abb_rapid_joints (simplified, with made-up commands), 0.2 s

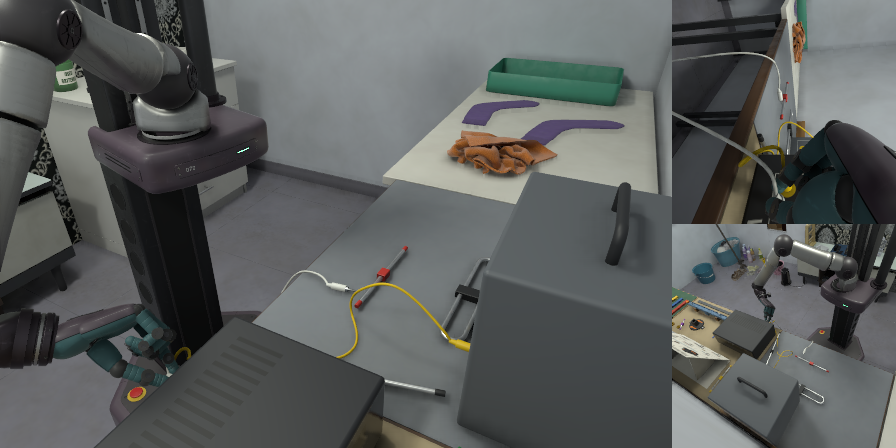R joints 50 67 -11 77 -121 -94 -26, 446 -271 51, 67 34 -66, -26 94 21, 0, tips 15 35 125, 16 54 126, 6 44 74, -10 40 66, -22 39 59. Torso joints 659. Base. Camera 899 -424 522, -59 62 -52, 73 69 -2
MoveAbsJ [50.2,66.6,-11.2,77.2,-121.4,-94.2,-25.5], v10, fine, tool0;
g_MoveTo 0.0;
Set_thumb [14.9,34.8,124.7];
Set_index [16.4,54.4,126.2];
Set_middle [6.4,43.6,74.0];
Set_ring [-9.6,40.5,65.9];
Set_little [-21.5,39.2,59.2];
Set_torso [659.4];
Set_base [0.0,0.0,0.0];

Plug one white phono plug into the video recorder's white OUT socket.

MoveAbsJ [50.2,66.6,-11.2,77.1,-121.5,-94.2,-25.5], v10, fine, tool0;
Set_thumb [15.3,37.1,123.9];
Set_index [17.3,47.5,124.7];
Set_middle [6.4,43.1,73.8];
Set_ring [-9.7,40.7,65.1];
Set_little [-21.3,40.0,58.5];
